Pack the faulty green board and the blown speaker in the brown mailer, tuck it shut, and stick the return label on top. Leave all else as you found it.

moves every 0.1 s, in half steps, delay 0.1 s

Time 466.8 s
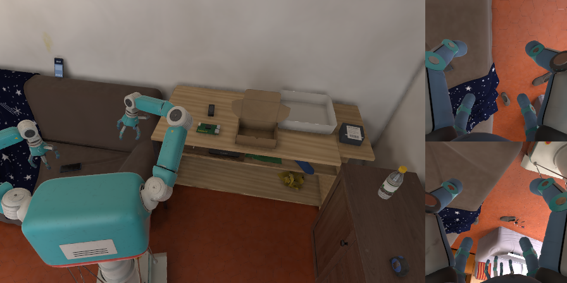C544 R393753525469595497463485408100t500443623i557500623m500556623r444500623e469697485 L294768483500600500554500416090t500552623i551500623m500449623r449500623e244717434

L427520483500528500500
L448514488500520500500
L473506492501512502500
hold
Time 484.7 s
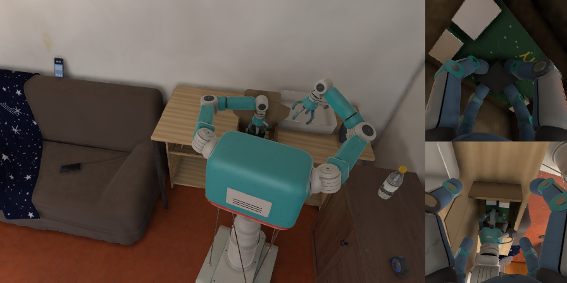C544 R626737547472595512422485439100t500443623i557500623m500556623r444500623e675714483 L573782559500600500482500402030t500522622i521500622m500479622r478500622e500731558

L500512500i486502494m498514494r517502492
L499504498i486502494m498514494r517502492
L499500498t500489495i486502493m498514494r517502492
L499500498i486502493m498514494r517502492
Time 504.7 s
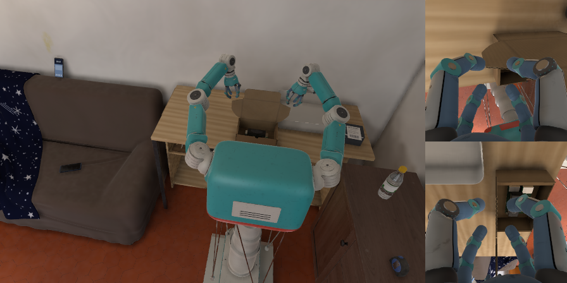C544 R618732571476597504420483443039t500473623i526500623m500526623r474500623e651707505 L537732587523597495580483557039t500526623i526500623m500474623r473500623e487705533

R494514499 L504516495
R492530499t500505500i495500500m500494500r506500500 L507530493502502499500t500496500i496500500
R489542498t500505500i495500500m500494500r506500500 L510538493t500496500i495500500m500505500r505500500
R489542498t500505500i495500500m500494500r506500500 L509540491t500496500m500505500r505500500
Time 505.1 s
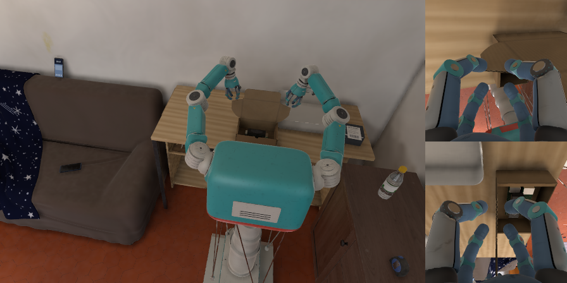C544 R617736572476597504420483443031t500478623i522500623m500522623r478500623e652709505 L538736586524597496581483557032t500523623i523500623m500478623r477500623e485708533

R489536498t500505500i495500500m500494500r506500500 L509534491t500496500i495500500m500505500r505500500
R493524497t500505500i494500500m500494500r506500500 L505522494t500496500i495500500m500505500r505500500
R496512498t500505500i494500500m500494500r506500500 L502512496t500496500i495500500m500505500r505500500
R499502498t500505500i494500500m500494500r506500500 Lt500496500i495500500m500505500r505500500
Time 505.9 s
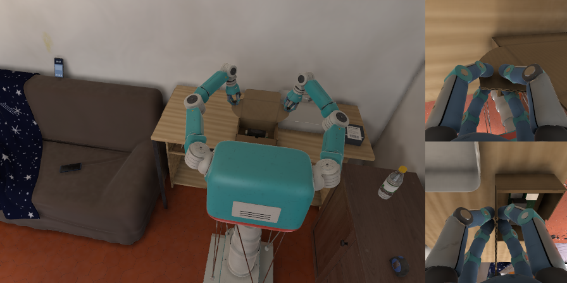C544 R615745572476597504420483443007t500489623i511500624m500510624r490500624e653715505 L540744585524597496581483556012t500513623i513500623m500488624r487500623e482713534

R498496494500514500500t500503498i494500497m500493496r507500496 L500496493500488500500t500496501i495500500m500506500r506500500
R498498490500522500500t500507496i490500494m500488493r513500493 L499498488499478498500t500497500i499500499m500503499r501500499
R495496486500530500500t500510494i487500492m500485491r516500491 L500498486499468498500t500497498i493500496m500506496r506500496
R495496482500536500500 L500498483500464500500t500494496i488500493m500511493r511500493
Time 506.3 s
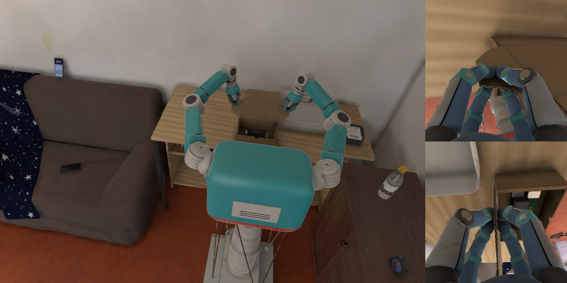C544 R614745570477597507413483454004t500490623i508500623m500508624r492500623e657715504 L540744583525597498573483566005t500510624i511500624m500491624r490500624e479714533

R493496483500538500500i489500493r513500492 L500496483500462500500t500492494i484500491m500514491r515500491
R491496484498538501500t500508495 L502496482500462500500t500493495m500513492
R490496485498536501500r513500493 L503496483499462498500i486500492m500512493r514500492
R490496485498538501500 L506496484497462500500
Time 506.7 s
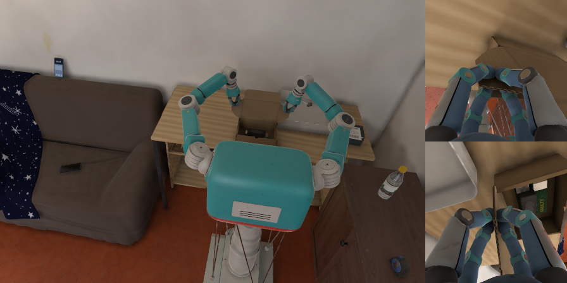C544 R613745568479597512404483476004t500491623i507500622m500508623r492500623e660715502 L540744580524597504555483582002t500508622i510500623m500493623r491500623e475715533

R488498486498538501500 L507496483497462500500t500494497
R486498488498538501500 L509496481499462498500
R485496486500538500500 L510496483499462498500
R484496487500538500500e504490495 L511494485500462500500
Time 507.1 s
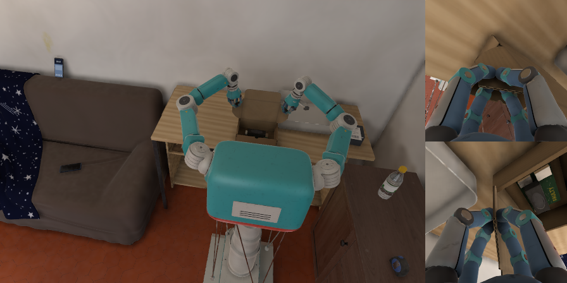C544 R611745565483597516402482504004t500490623i507500622m500508623r492500623e662715501 L541745577522597509529484594002t500508622i510500623m500493623r492500623e472714532

R485496489500538503500 L513494484500462500500
R483496490500538503500 L513494484500462497500
R483496493500538500500 L512494486500462497500
R483496493500538500500t500509495i490500494m499486492 L514496488499464498500
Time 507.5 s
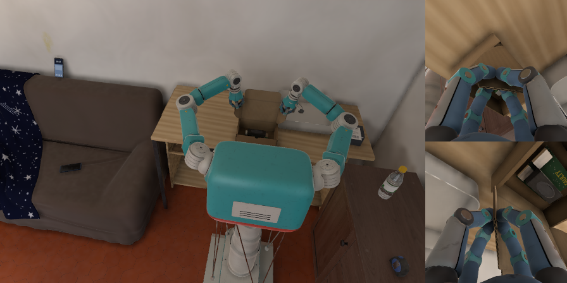C544 R609745564487597521407481532004t500491623i507500622m500508623r492500623e662714501 L543744575519597515501484599002t500509622i510500623m500493623r492500623e472714532

R481496494498538501500 L516496488499464498500
R482498495498536501500 L516494488499462498500
R482496495501536502500 L516494488499462498500
R480498497501538502500 L518494490500462500500
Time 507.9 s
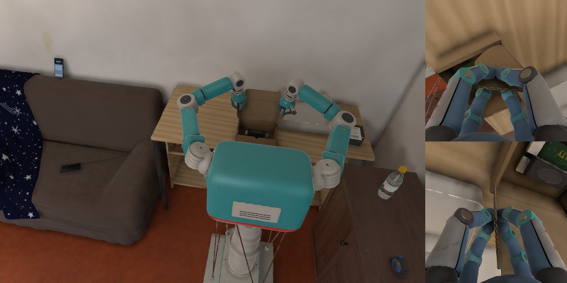C544 R606745563493597523420481556004t500491623i507500622m500508623r492500623e659713502 L545745573515597519474485595002t500509622i509500623m500493623r492500623e474713533

R482498498498538501500 L517496493500464500500
R483498500498538501500 L517496493500464497500
R482498503501538502500 L518494495500462497500t500493496i486501492m501511494r512501493
R482498503501538502500 L518494495500462497500
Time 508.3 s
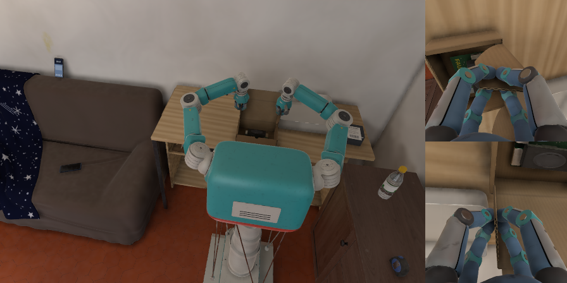C544 R602745562499597524439480577003t500491622i507500622m500508623r492500623e656712504 L548745572510597522448486584003t500509622i509500623m500493623r492500623e478711533

R484498502502536503500i490499495m499486492r514499492 L518496495500464497500
R485502496507530503500 L513498491507472495500
R486506488514522500500 L510502483514478492500
R490512475522512497500i490499495m499486492r514499492 L503508473524488493500
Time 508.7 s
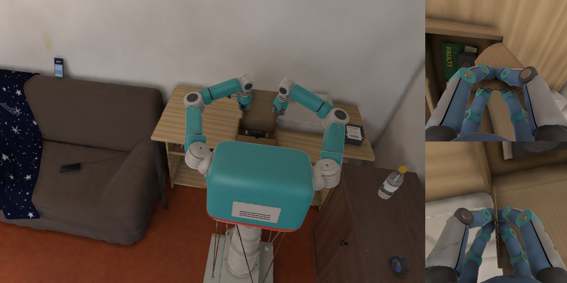C544 R599745563504596526461477589003t500491622i508500622m500508623r492500623e652711505 L551745571506596526428486568003t500509622i509500623m500493623r492500623e482711533

R493516469531504495500i490499494m499486492r514499492e532504487 L499512467531496495500
R495522465534498493500i490499494m499486492r514499492 L496518463535502495500
R495524465536496492500i490499494m499486492r514499492 L495522465537504493500
R496528466536496492500i490499495m499486492r513499492 L494526467537506496500
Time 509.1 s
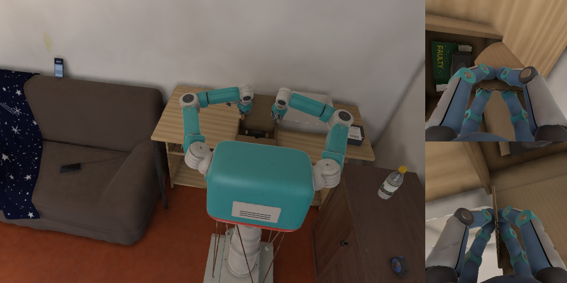C544 R598748557509589545465460585003t500491622i507500622m500508623r492500623e658712503 L551748565508588546423476560003t500509622i509500623m500493623r492500623e475712533

R496532471536496489500i491499495m498486492r514499492 L494528470538506498500
R498532472534496489500i491499495m498486492r513499492 L496528473536506499500
R498530477531494488500i490499495m498486492r513499493 L494528477533506499500i487501493m501511494r512501494
R500524483523496491500i490499495m498486492r513499493 L497520482526506499500i487501493m501511494r512501494
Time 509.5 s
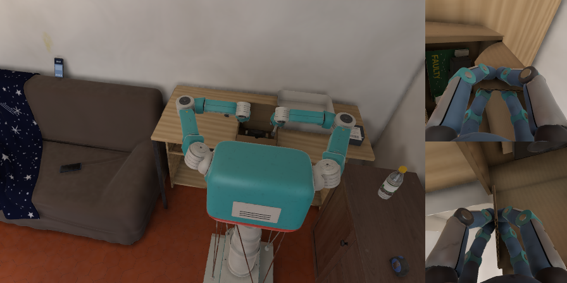C544 R597754551513573567459442571003t500491622i508500622m500508623r492500623e661716502 L549753559512573567425463554003t500509622i509500623m500493623r492500623e471716532

R500516490515498494500i490499495m498486492r514499493 L499512488517504500500i487501493m501511494r512501494
R499508496508498497500i491499494m498486491r514499492 L501506494i486501492m501511493r512501493
Ri491499495m498486492r514499492 Li487501492m501511493r512501493
Ri491499495m498486492r514499492 Li487501492m501511493r512501493
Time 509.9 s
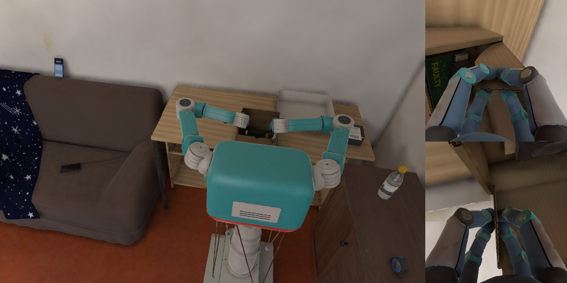C544 R597757549514563576455436562003t500491622i508500623m500508623r492500623e661719502 L548757557515563576425456550003t500509622i509500623m500493623r492500623e470719532

Ri491499495m498486492r514499492 Li487501492m501511493r511501493
Rt500507496i493499496m499489494r510499494 Li487501493m501511494r511501494
Rt500502499i497500499m500496498r504500498 Li487501493m502511494r511501494
R501500502499498498500t500499500i501500500m500501500r499500500 Li487501493m502511494r511501494
